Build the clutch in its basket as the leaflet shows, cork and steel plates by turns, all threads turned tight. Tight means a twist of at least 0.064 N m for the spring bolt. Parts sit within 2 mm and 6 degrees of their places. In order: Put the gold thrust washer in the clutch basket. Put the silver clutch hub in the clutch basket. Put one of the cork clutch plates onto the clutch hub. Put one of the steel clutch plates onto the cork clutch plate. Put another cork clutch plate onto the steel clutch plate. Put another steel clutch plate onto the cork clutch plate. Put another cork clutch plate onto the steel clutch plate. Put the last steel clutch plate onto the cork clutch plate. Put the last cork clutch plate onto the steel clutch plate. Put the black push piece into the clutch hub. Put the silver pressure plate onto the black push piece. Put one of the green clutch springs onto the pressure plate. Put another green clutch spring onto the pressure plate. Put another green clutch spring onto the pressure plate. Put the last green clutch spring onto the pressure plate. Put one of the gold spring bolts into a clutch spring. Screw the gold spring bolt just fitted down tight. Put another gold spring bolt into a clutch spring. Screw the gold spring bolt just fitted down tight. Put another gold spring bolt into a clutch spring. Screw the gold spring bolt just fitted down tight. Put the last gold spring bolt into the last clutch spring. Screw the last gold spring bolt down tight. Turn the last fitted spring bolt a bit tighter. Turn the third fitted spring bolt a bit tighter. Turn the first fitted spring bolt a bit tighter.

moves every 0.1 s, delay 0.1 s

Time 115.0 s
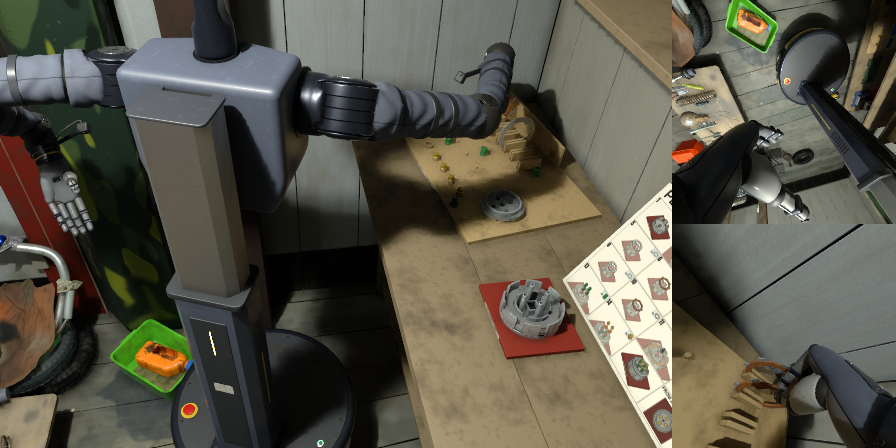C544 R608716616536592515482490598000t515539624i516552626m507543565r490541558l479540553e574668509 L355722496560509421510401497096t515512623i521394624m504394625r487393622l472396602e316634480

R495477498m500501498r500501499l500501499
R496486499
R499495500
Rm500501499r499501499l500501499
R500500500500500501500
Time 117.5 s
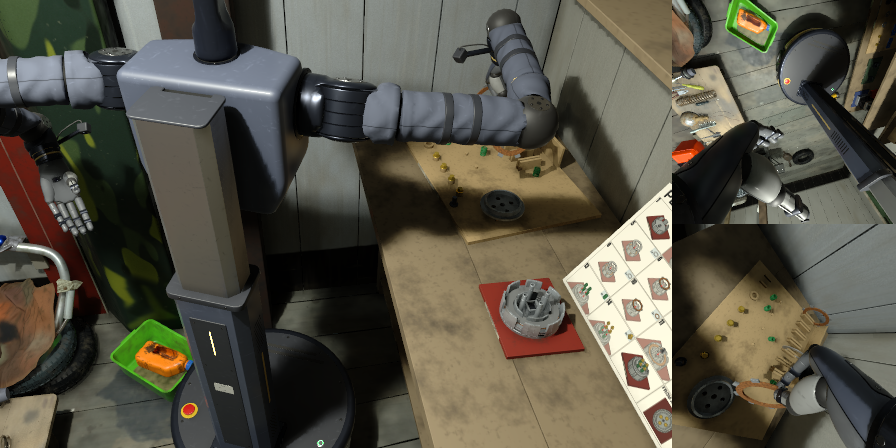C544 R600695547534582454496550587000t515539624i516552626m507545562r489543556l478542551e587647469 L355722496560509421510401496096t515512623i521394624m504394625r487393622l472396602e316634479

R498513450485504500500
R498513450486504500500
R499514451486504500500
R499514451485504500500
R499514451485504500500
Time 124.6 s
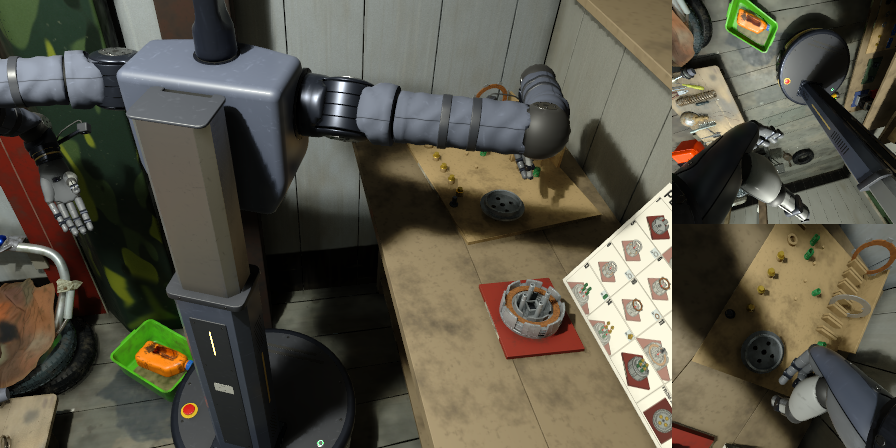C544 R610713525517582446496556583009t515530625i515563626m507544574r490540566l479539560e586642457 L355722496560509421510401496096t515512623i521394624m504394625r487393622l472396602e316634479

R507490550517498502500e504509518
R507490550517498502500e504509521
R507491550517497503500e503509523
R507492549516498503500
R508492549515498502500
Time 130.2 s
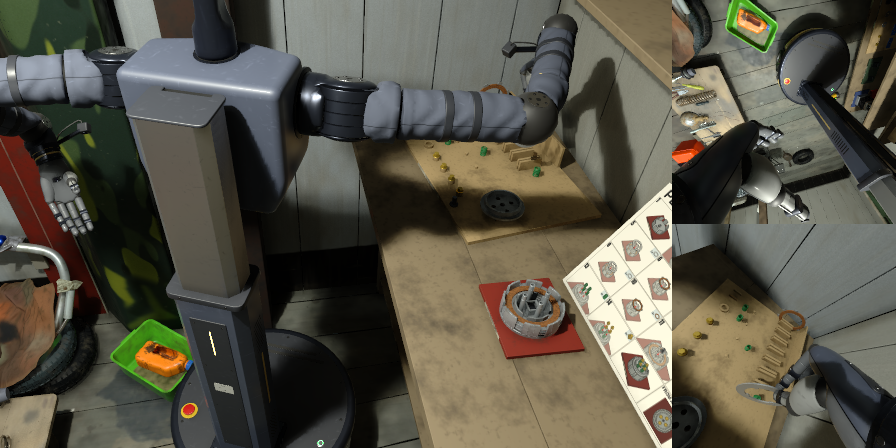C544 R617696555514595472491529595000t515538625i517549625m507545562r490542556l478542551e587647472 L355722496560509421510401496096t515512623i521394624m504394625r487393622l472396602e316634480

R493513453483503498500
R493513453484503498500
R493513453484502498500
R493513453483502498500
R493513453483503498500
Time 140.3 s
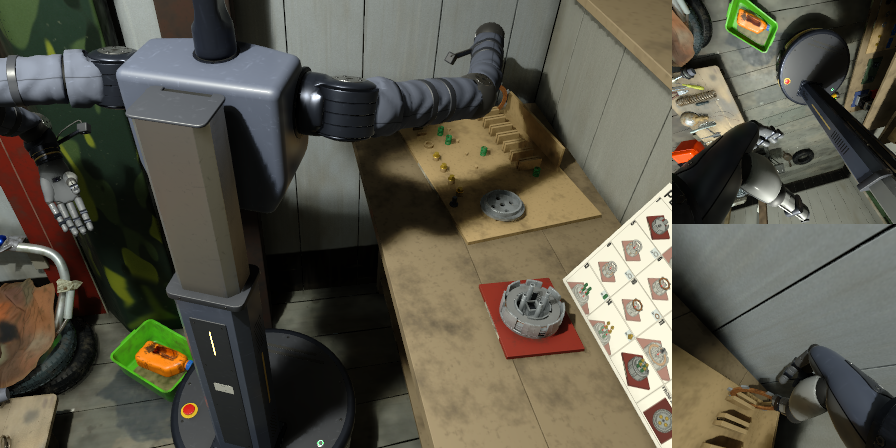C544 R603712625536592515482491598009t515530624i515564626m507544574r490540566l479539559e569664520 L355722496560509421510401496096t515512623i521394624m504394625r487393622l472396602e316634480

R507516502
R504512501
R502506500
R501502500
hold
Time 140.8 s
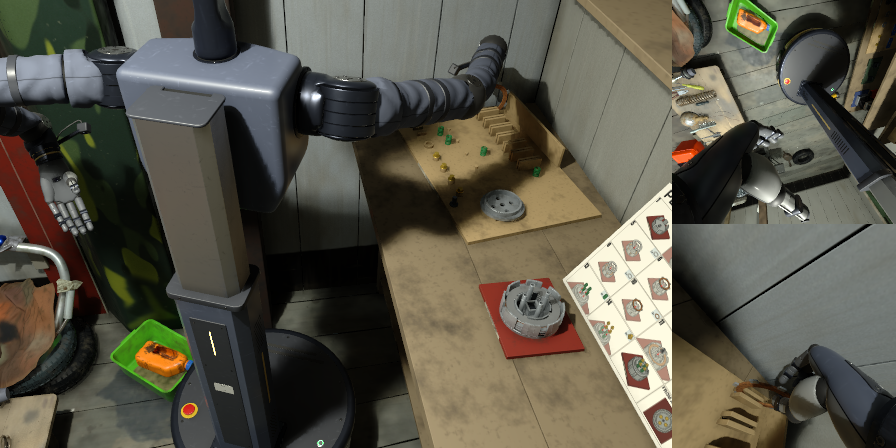C544 R606719626536592515482491598009t515530624i515564626m507544574r490540566l479539559e566666523 L355722496560509421510401496096t515512623i521394624m504394625r487393622l472396602e316634480

hold
Rt500505500i500494500
Rt500506500i500493500
Rt500506500i501492500
Rt500505500i501492500
Rt500505500i501493499
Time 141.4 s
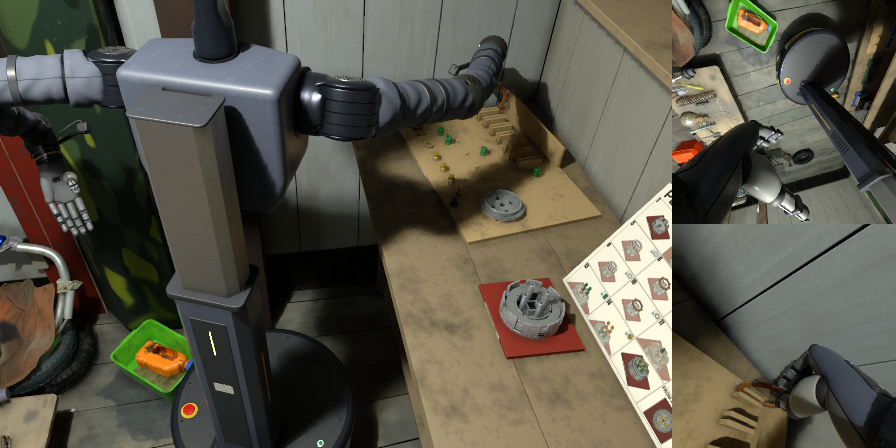C544 R606719626536592515482491598000t515536625i516556626m507544574r490540566l479539559e566666523 L355722496560509421510401496096t515512623i521394624m504394625r487393622l472396602e316634480

Rt500505500
Rt501503499i501496499
Rt501508497i502491497m500499498r500501498l500500499
Rt501512495i502486494m500500497r500500497l500500497
Rt501513495m500500497
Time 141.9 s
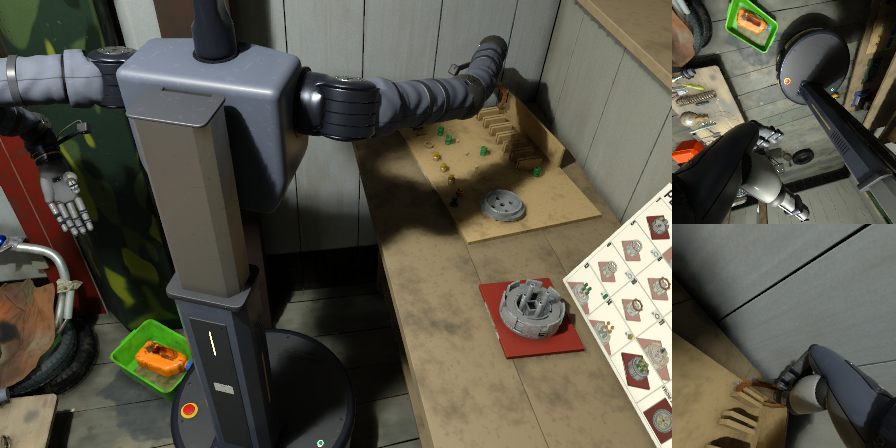C544 R606719626536592515482491598000t515538625i517552626m507544573r490540565l479540558e566666523 L355722496560509421510401496096t515512623i521394624m504394625r487393622l472396602e316634480

Rt501514495i502486495m500500497r500500497l501500498
Rm500500497r500500497l501501498
Rm500500497l500501498
Rm500500497r500500497l500500498
R500498500m500500497l500500498
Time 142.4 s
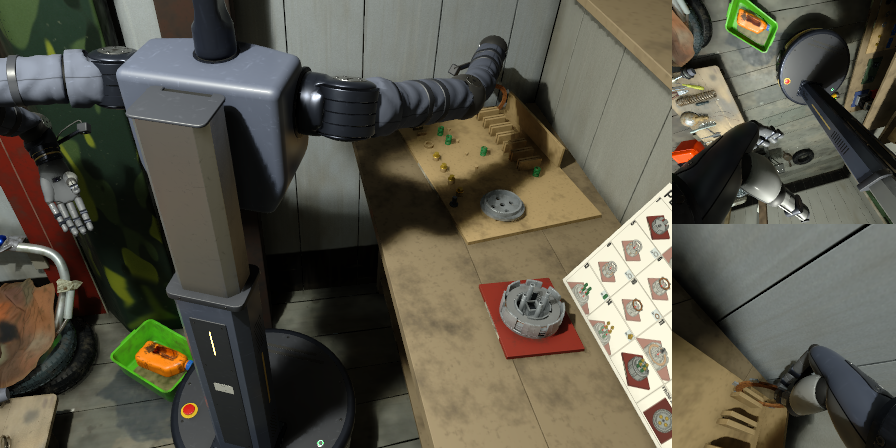C544 R606719626536592515482491598000t515539624i516552626m507544568r491540561l479540555e566666523 L355722496560509421510401496096t515512623i521394624m504394625r487393622l472396602e316634480

R498489499t502513495m500500497r499501497l500501498
R495480499
R494475498m500501498l500501498
R495476498i502488495r500501499
R497485499
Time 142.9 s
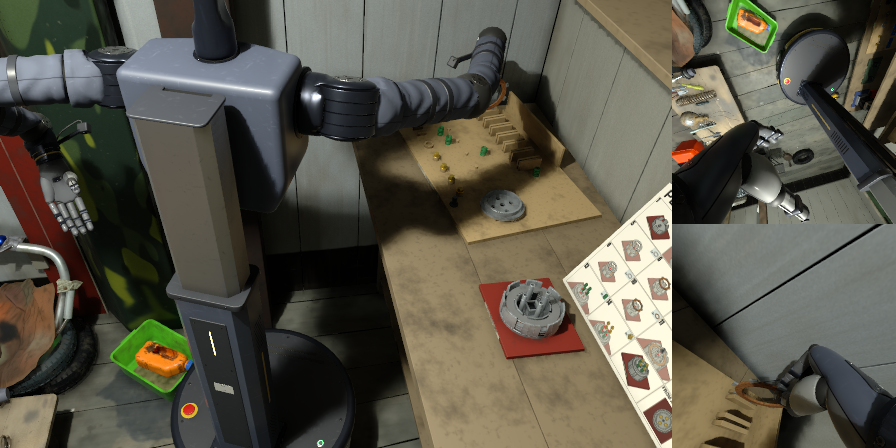C544 R604710626536592515482491598000t515538624i517551626m507545564r490541557l478541552e570662519 L355722496560509421510401496096t515512623i521394624m504394625r487393622l472396602e316634480

hold
Rt502514495m500500499r500502499
hold
R500498500
R500487500
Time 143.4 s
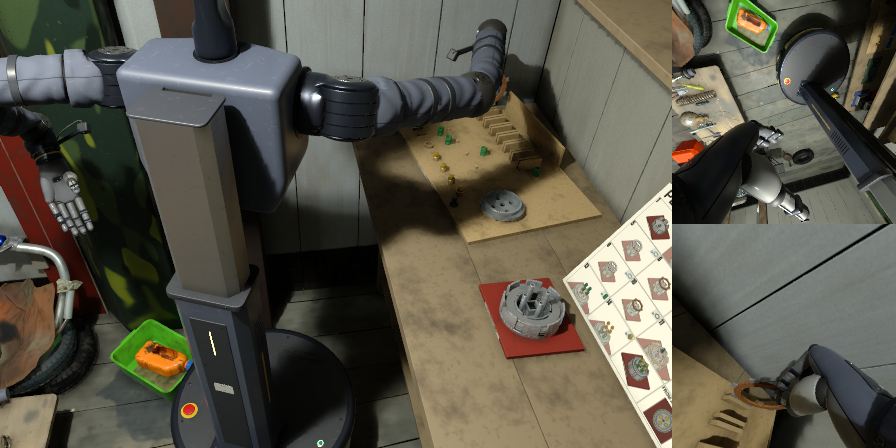C544 R603708626536592515482491598000t515539624i517552626m507545562r490543556l478542551e570662519 L355722496560509421510401496096t515512623i521394624m504394625r487393622l472396602e316634480

R500474500500500501500
R499463500
R499458496499500500500e507480497
R499466482495502500500
R499479466491503501500
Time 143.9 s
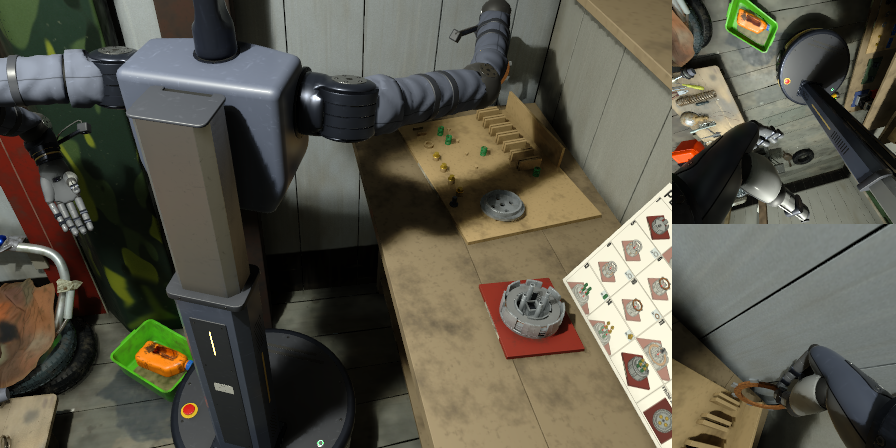C544 R603693625535592515482491598000t515539624i517552626m507545562r490543556l478542551e573656518 L355722496560509421510401496096t515512623i521394624m504394625r487393622l472396602e316634479

R499494456488503501500
R500504452487504500500
R499510451486504500500
R498511451486503501500
R498511451486503501500e510495472
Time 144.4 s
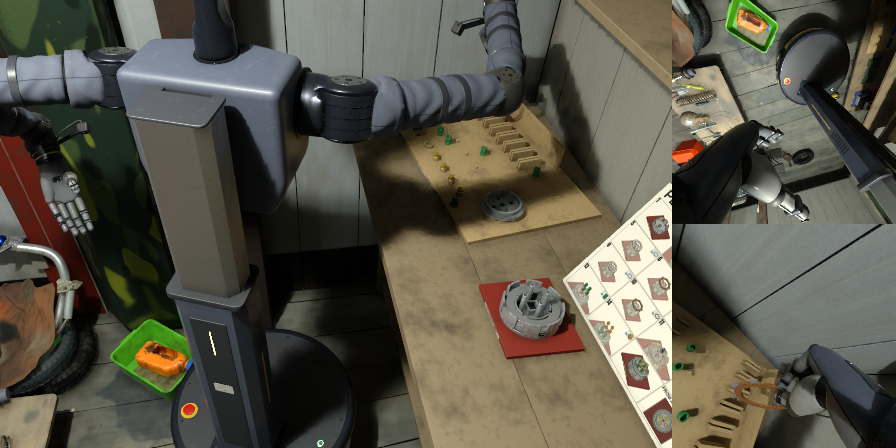C544 R603690601536593493489512599000t515539624i517552626m507545562r490543556l478542551e581652503 L355722496560509421510401496096t515512623i521394624m504394625r487393622l472396602e316634479

R499510450486504500500e509492473
R499510450486504500500e507496474
R499510450486504501500e506496475
R499511450486504501500
R499510450486504500500
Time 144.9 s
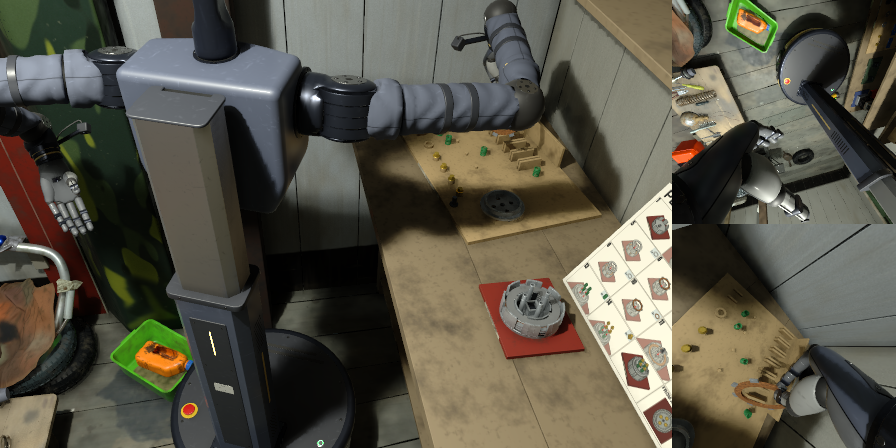C544 R602695570534587465496539592000t515539624i517552626m507545562r490543556l478542551e586649485 L355722496560509421510401496096t515512623i521394624m504394625r487393622l472396602e316634479

R499510451486504500500
R499511451486504501500
R499511450486504501500
R499511450486504500500
R499511450486504500500
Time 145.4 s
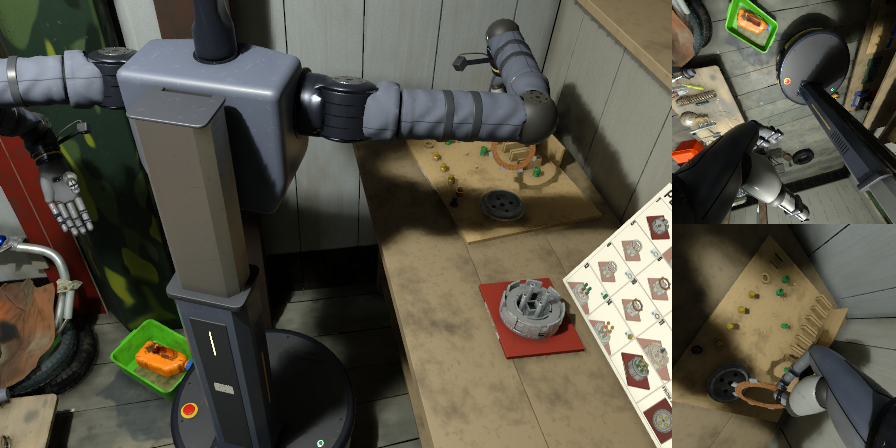C544 R601701541530575441503561579000t515539624i517552626m507545562r490543556l478542551e587647470 L355722496560509421510401496096t515512623i521394624m504394625r487393622l472396602e316634479

R499511451486504500500
R499510451486504500500
R499510451486504501500
R499511450487504501500
R499511450487504500500
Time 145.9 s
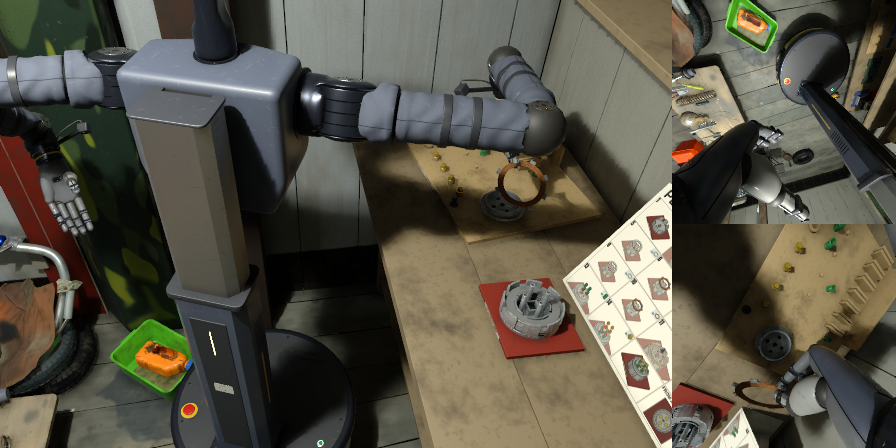C544 R601705515526559423508578562000t515539624i517552626m507545562r490543556l478542551e586644460 L355722496560509421510401496096t515512623i521394624m504394625r487393622l472396602e316634479

R499511450486504500500t503514495
R499510451486504500500
R499510451487503500500
R500511451487503500500
R500511450487504500500
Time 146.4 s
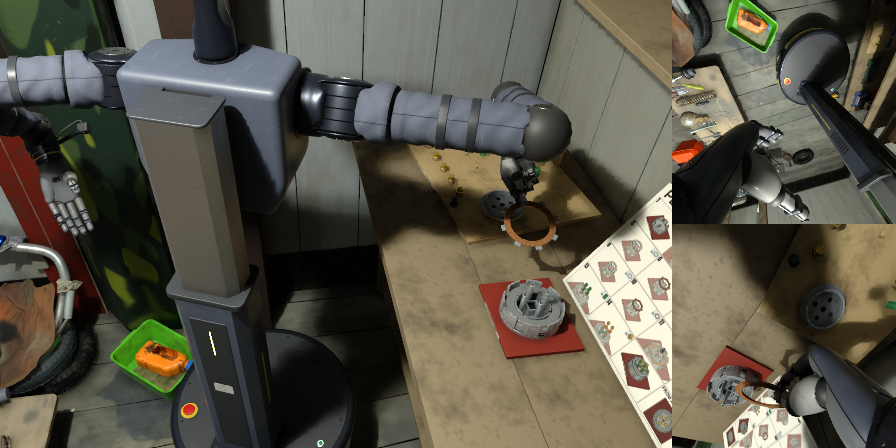C544 R600711484519535408511592538000t515539624i517552626m507545562r490543556l478542551e583637448 L355722496560509421510401496096t515512623i521394624m504394625r487393622l472396602e316634479

R499511450487504500500
R499511452488504500500e496495489
R500511457489503500500
R500514470492502500500
R499516484495501500500
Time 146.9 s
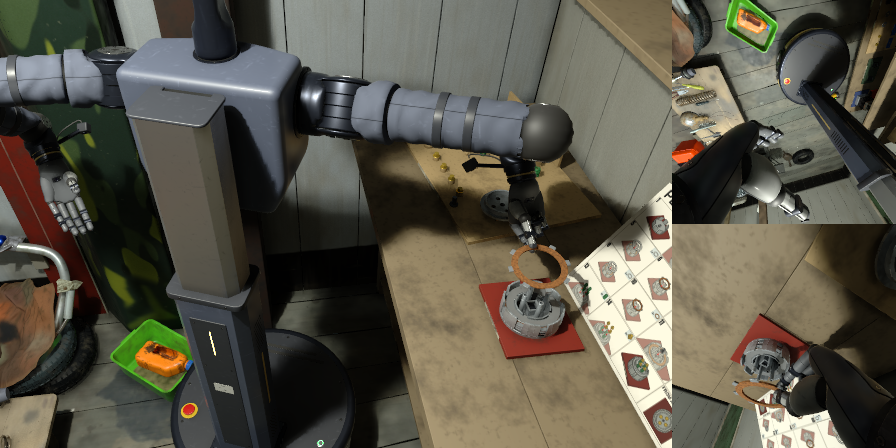C544 R599717458513513402513598515000t515539624i517552626m507545562r490543556l478542551e582634444 L355722496560509421510401496096t515512623i521394624m504394625r487393622l472396602e316634480

R500510494
hold
hold
hold
R500501501503500501500
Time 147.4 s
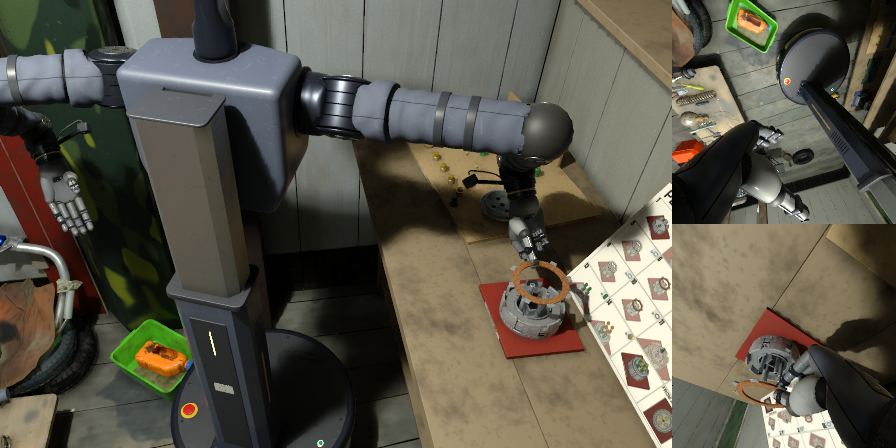C544 R599720455512510401513598512000t515539624i517552626m507545562r490543556l478542551e582635445 L355722496560509421510401496096t515512623i521394624m504394625r487393622l472396602e316634480

R500503501505499503500
R500504500506499504500
R499506499506499504500
R499513499505499503500
R500519500503499502500
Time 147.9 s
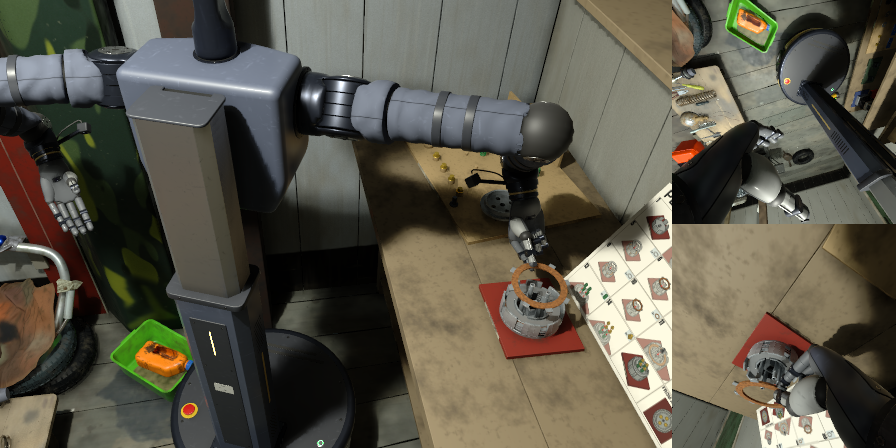C544 R599723455513520403507597521000t515539624i517552626m507545562r490543556l478542551e581634443 L355722496560509421510401496096t515512623i521394624m504394625r487393622l472396602e316634480

R500521500502500501500
R501520500
R500516500
R500512500
R500506500
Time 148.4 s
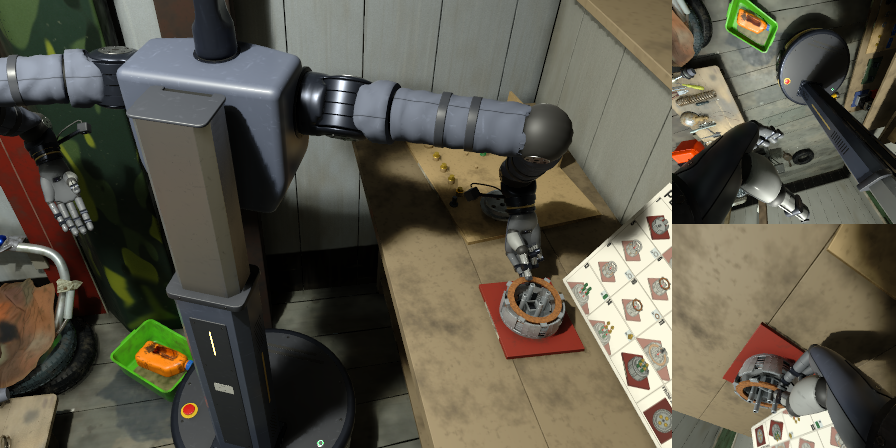C544 R599734455513523403506597523000t515539624i517552626m507545562r490543556l478542551e583638448 L355722496560509421510401496096t515512623i521394624m504394625r487393622l472396602e316634480

hold
hold
Rt501507498i501493498
Rt500499500i500499500
Rt500498500i500501500
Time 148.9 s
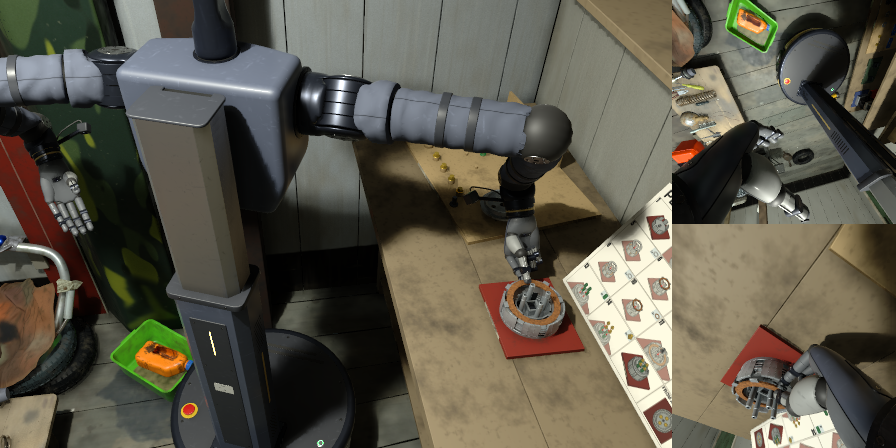C544 R599735455513523403506597524000t515538624i516553626m507545562r490543556l478542551e583638448 L355722496560509421510401496096t515512623i521394624m504394625r487393622l472396602e316634480

Rt500497500i500502500
Rt500497500i499504500
Rt500497500i498513501m500499503r500499502l500499501
Rt500497500i498515501m500498507r500497503l501497503
Rt500499500i498513499m500499508r500499505l500498505
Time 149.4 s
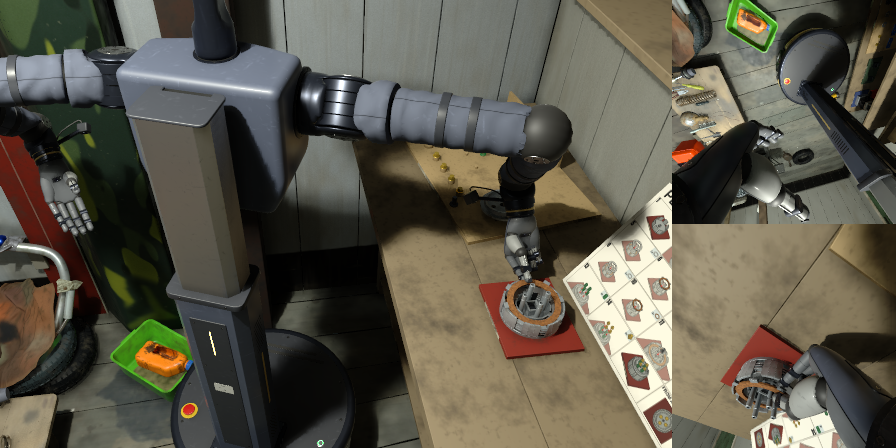C544 R599734455513523403506597524001t515533624i516555627m507545563r490543556l478541551e583638448 L355722496560509421510401496096t515512623i521394624m504394625r487393622l472396602e316634480

R500501500t500501500i499509498r500499503
Rm499500505r500500502l500500502
R500501503m499500502r500500502l501500502
R499501510i499507502m500500502r500500502
R499498515r500500502l500500502
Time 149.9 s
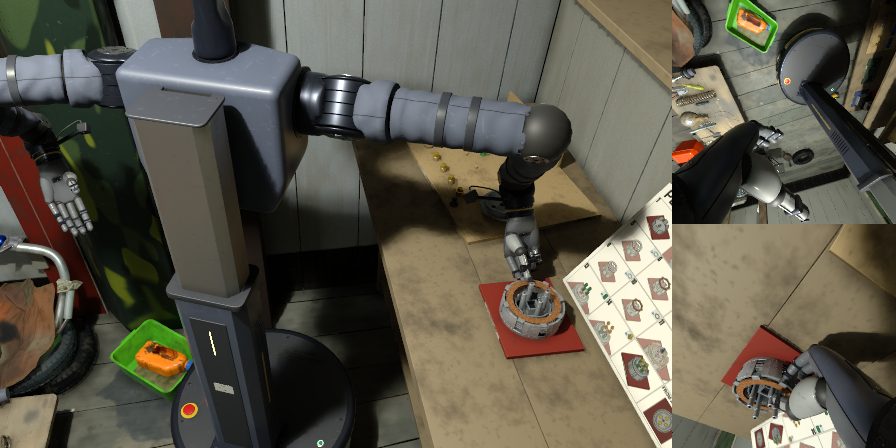C544 R599734456513523403506597524004t515533625i516561623m506543573r490541561l478539556e583638448 L355722496560509421510401496096t515512623i521394624m504394625r487393622l472396602e316634480

R499494517i499505503m500500501r500500502l500500502
R498487515i499501502r500500502
R498479510i500496501r500500502l500500502
R499476506i500494500
R499479504r500499501
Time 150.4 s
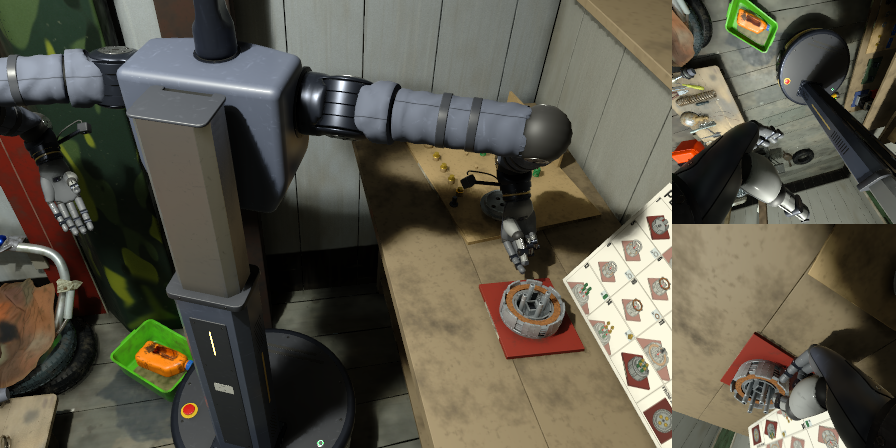C544 R598727464513523404506597524005t515533624i515564626m506543574r490541565l478539560e583637448 L355722496560509421510401496096t515512623i521394624m504394625r487393622l472396602e316634480

R500486503i500497499
R500494502
hold
hold
hold
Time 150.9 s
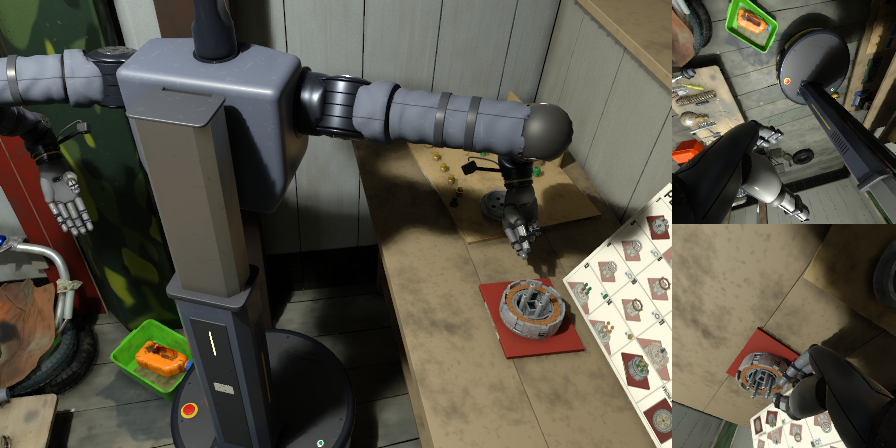C544 R598722465513523404506597524003t515533625i516560625m506543574r490540566l478539560e583636447 L355722496560509421510401496096t515512623i521394624m504394625r487393622l472396602e316634480

hold
Re500505498
hold
Re499506495
hold
Re499508496
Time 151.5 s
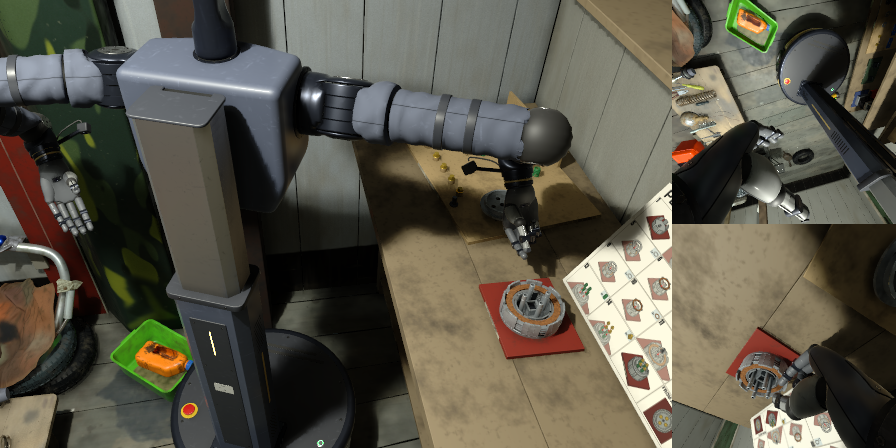C544 R598722465513523404506597524003t515533625i516560625m506543574r490540566l478539560e582638445 L355722496560509421510401496096t515512623i521394624m504394625r487393622l472396602e316634479

hold
R500500502501500500500t500495500i499505500e499506496 Le500501500
R499501509504500499500t500493500i499507500e500504497
R498502519509501498500e500503499
R496503527513502498500
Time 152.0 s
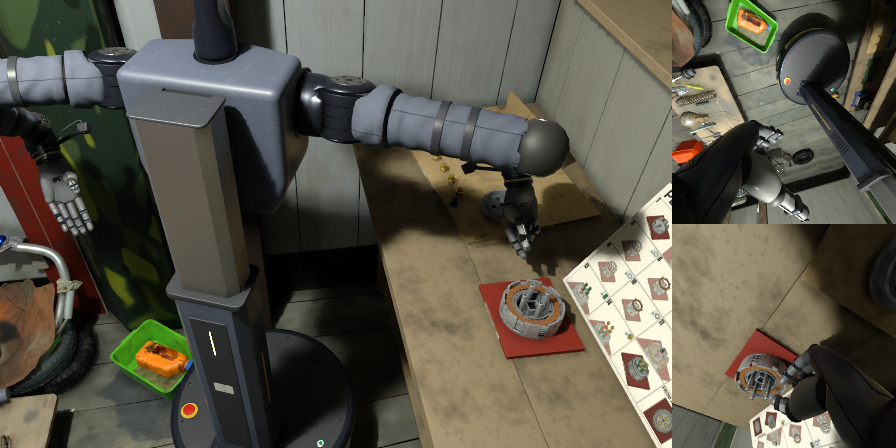C544 R598722466513525404507596526009t515529625i515564625m506543574r490540566l478539560e581641443 L355722496560509421510401496096t515512623i521394624m504394625r487393622l472396602e316634479

R495503532516502498500
R495503534517502498500i500501500
R496502535518502497500
R496500536519502497500
R495498537518502498500
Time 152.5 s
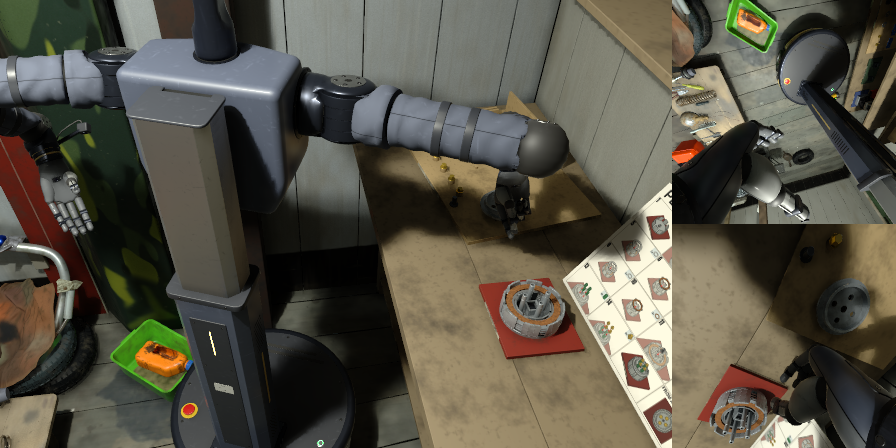C544 R595725487511555417513582556014t515526624i515567625m506543574r490540566l478539560e581641443 L355722496560509421510401496096t515512623i521394624m504394625r487393622l472396602e316634479

R495497537518502498500
R495495537518501497500
R495493537518501497500
R495493537518501498500e499504498 Le500501500
R494492536518500497500
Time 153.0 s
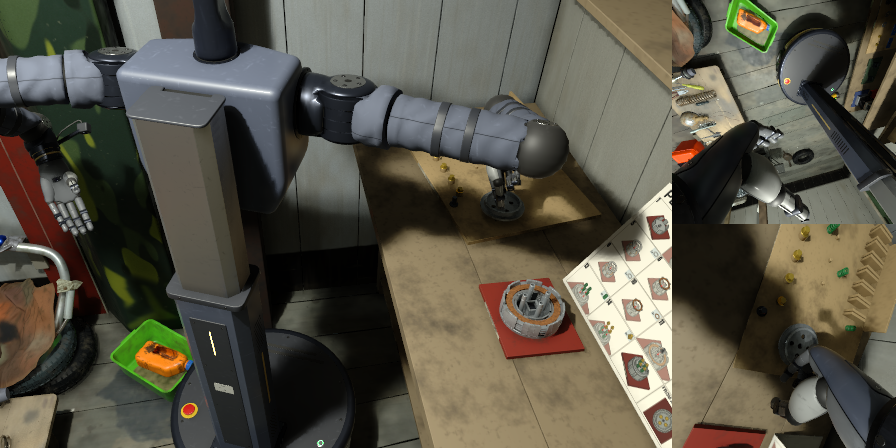C544 R593724506512577438518560578014t515526625i515567625m506543574r490540566l478539560e582642443 L355722496560509421510401496096t515512623i521394624m504394625r487393622l472396602e316634479

R494491535518499497500
R494491535518498497500
R494491535518497496500
R493492534518496496500
R492492533517495496500
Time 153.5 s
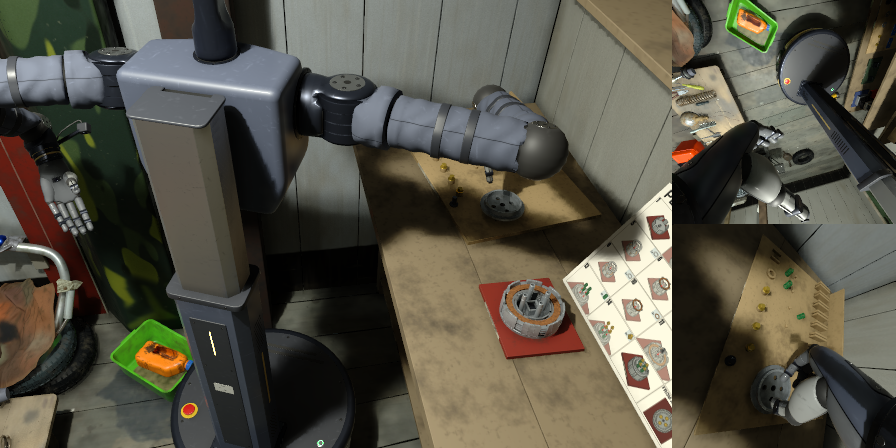C544 R589719530520594471518526595014t515526625i515567625m506543574r490540566l478539560e582643444 L355722496560509421510401496096t515512623i521394624m504394625r487393622l472396602e316634479

R490493531517494497500
R489495530517493497500
R488497529516491497500
R486498527515489497500
R484500525514489498500
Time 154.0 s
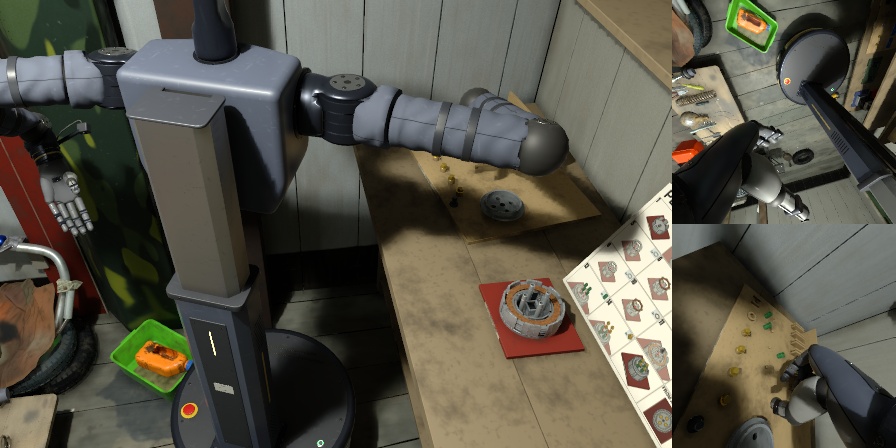C544 R583716548527596505504494600014t515526625i515567625m506543574r490540566l478539560e583643448 L355722496560509421510401496096t515512623i521394624m504394625r487393622l472396602e316634479

R482503523513488500500
R482507521512486501500
R483510518510485503500
R485513515508485505500
R489514512506485506500
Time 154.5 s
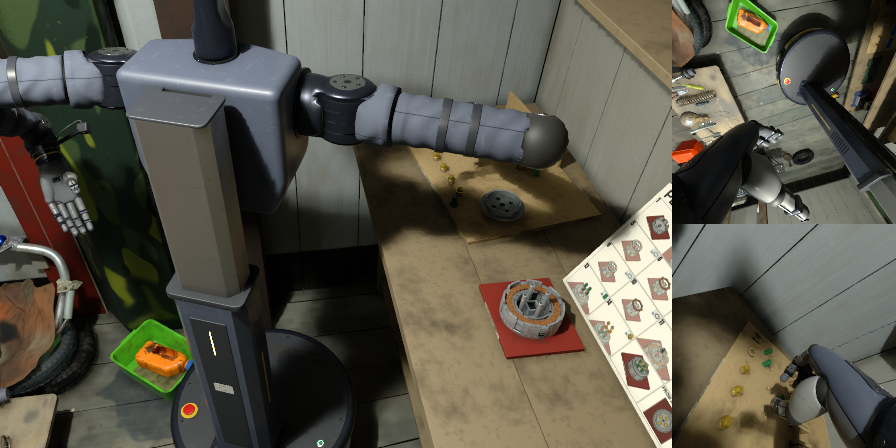C544 R573719561520593532479472594014t515526625i515567625m506543574r490540566l478539560e585644455 L355722496560509421510401496096t515512623i521394624m504394625r487393622l472396602e316634479

R495509508504490506500
R501505503501494506500
R504505500498495505500e501498505
R505504499497496504500
R505505500497496505500
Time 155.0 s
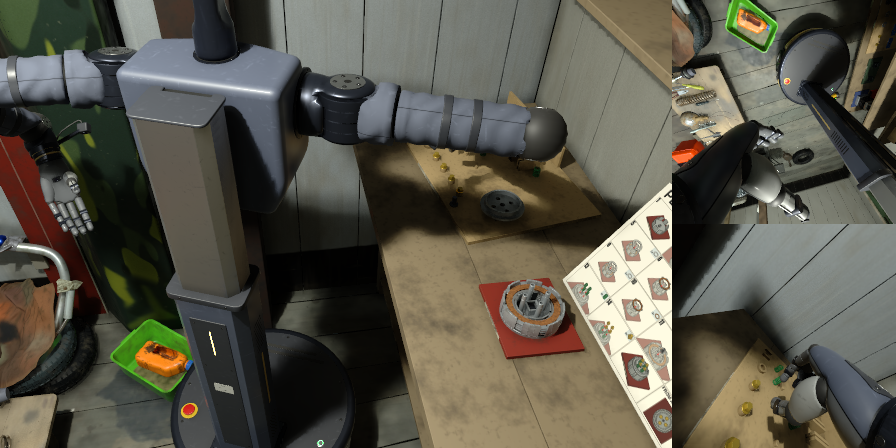C544 R571723564505593537468466588014t515526625i515567625m506543574r490540566l478539560e586644459 L355722496560509421510401497096t515512623i521394624m504394625r487393622l472396602e316634480

R506501498498496507500
R510494490497494509500
R514490485494494510500
R509494489
R503498496
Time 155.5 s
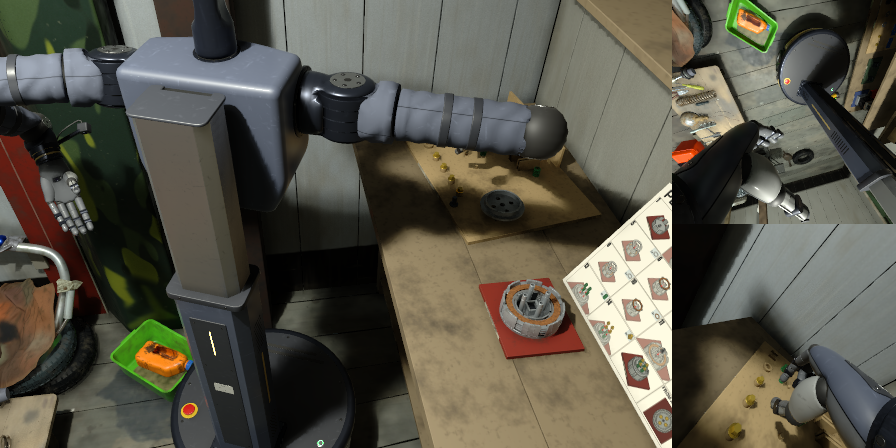C544 R575722560489595530465468588014t515526625i515567625m506543574r490540566l478539560e586644458 L355722496560509421510401496096t515512623i521394624m504394625r487393622l472396602e316634480

hold
hold
R497496480494496500500e496501484
R495492457488492500500e490501467
R494494448486492496500e489501462
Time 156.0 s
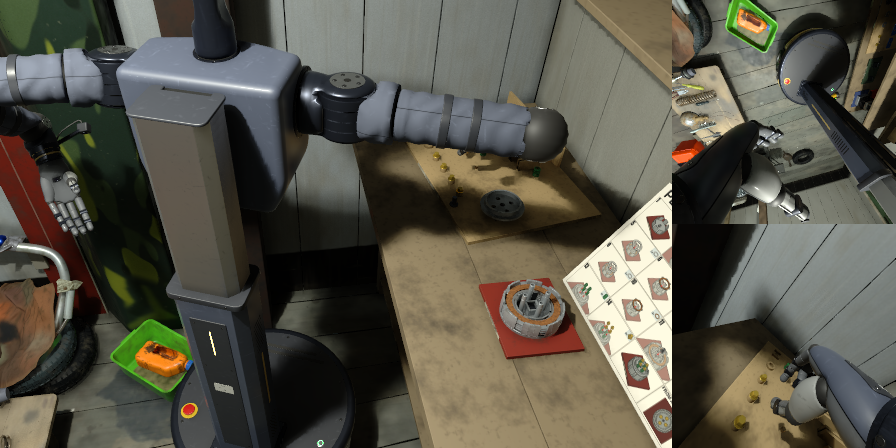C544 R575721553487596523461474588014t515526625i515567625m506543574r490540566l478539560e584644450 L355722496560509421510401497096t515512623i521394624m504394625r487393622l472396602e316634479

R492498450486493492500e488498466
R493505456488494490500
R496511465490495491500
R498518479494497494500
R499522493
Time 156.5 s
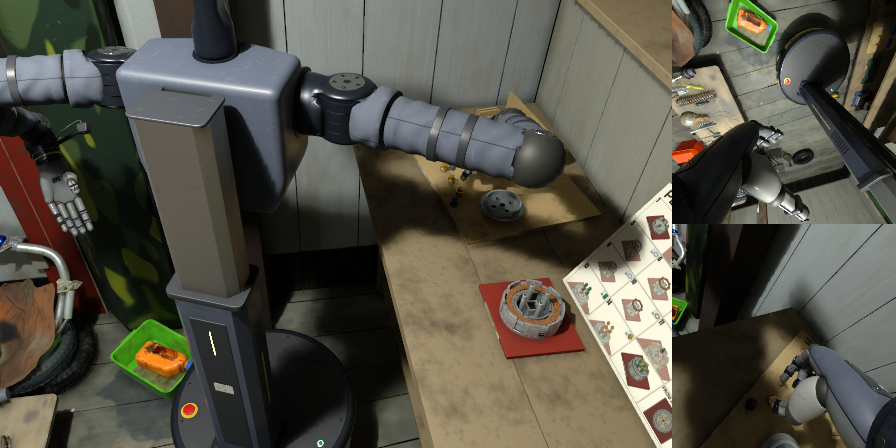C544 R573722529499600502450498586014t515526625i515567625m506543574r490540566l478539560e579642438 L355722496560509421510401496096t515512623i521394624m504394625r487393622l472396602e316634479

R500515499499499500500
hold
R500500500
hold
R500501500
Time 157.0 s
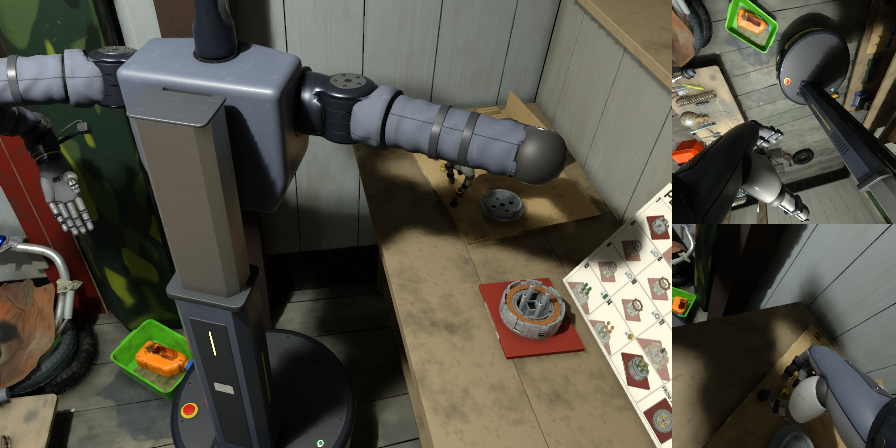C544 R573728528501600500448501586014t515526625i515567625m506543574r490540566l478539560e580642440 L355722496560509421510401496096t515512623i521394624m504394625r487393622l472396602e316634479

R500508500
R500515500500501501500
R500519501
R500519500
R500516500
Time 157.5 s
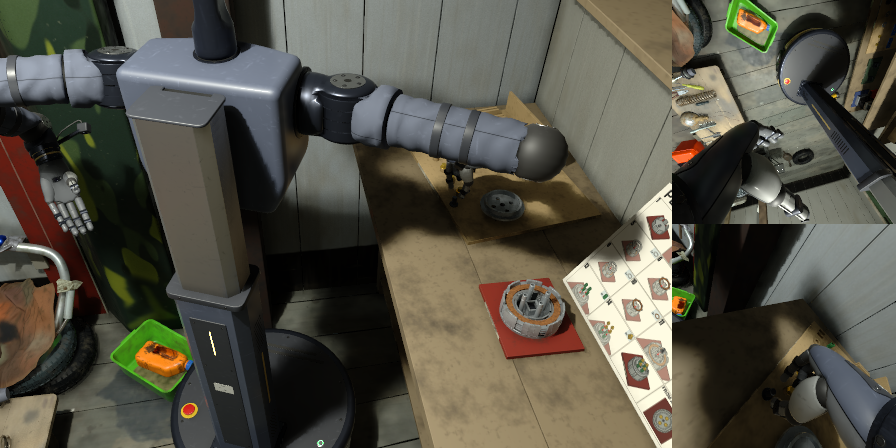C544 R572735528500600500449500586014t515526625i515567625m506543574r490540566l478539560e582643444 L355722496560509421510401496096t515512623i521394624m504394625r487393622l472396602e316634479

R500512500
R500506500
R500502499
hold
hold
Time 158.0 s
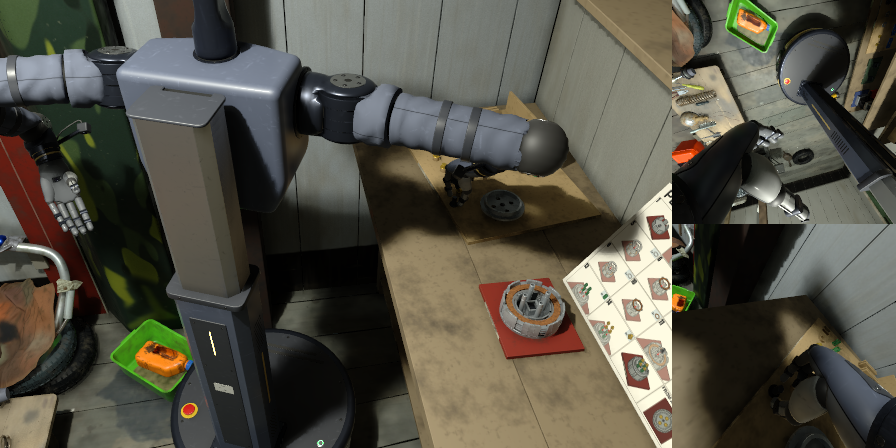C544 R573739528500600500449500586014t515526625i515567625m506543574r490540566l478539560e583643446 L355722496560509421510401496096t515512623i521394624m504394625r487393622l472396602e316634479

Rt500505500i500496500
Rt500506500
Ri500495500
Rt500505500i500495500
Rt500505500i500495500
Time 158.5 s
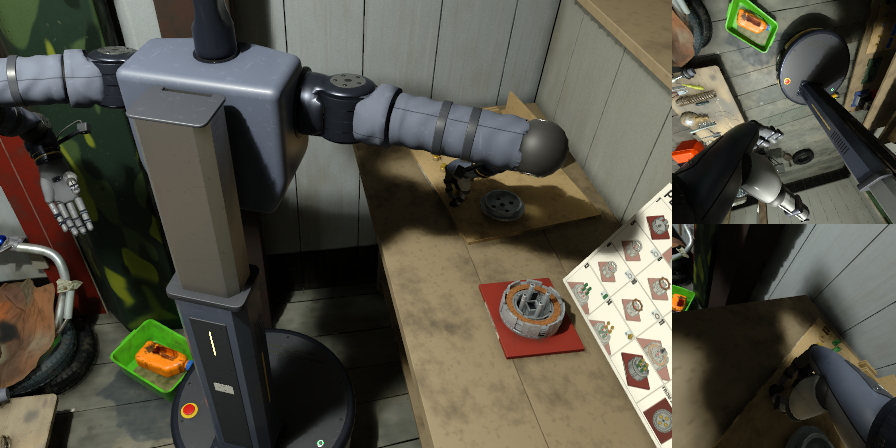C544 R572739527500600500449500586006t515532625i515562625m506543574r490540566l478539560e582643446 L355722496560509421510401496096t515512623i521394624m504394625r487393622l472396602e316634479

Rt500505500i500495500
Ri500495500
Rt501504499i501496499l501500499
Rt501510496i501491496m500500498r500501498l501500498
Rt502515494i503487494m500500497r500500497l501500497
